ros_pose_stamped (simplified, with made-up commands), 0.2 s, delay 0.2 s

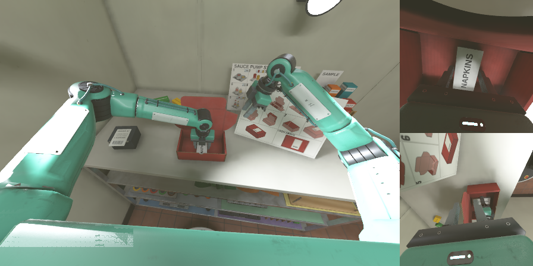R 618 -176 226, 12 28 -95, -99 -1 -13, 34. L 567 15 20, 8 1 -100, -2 -100 -1, 61. Base. Head 3 47. Camera 136 3 599, 67 4 -74, 5 -100 0
right_pose: {position: {x: 0.6178, y: -0.1757, z: 0.2255}, orientation: {x: -0.709, y: 0.688, z: 0.055, w: 0.142}}
right_gripper: {position: 0.0342}
left_pose: {position: {x: 0.5670, y: 0.0151, z: 0.0205}, orientation: {x: -0.999, y: 0.008, z: -0.040, w: 0.007}}
left_gripper: {position: 0.0606}
base: {forward: 0.0000, left: 0.0000, turn_left: 0.000}
head: {pan: 0.054, tilt: 0.826}

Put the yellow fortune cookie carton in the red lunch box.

right_pose: {position: {x: 0.6177, y: -0.1757, z: 0.2255}, orientation: {x: -0.709, y: 0.688, z: 0.055, w: 0.142}}
right_gripper: {position: 0.0348}
left_pose: {position: {x: 0.5671, y: 0.0150, z: 0.0436}, orientation: {x: -0.999, y: 0.008, z: -0.040, w: 0.006}}
base: {forward: 0.0002, left: 0.0001, turn_left: 0.000}
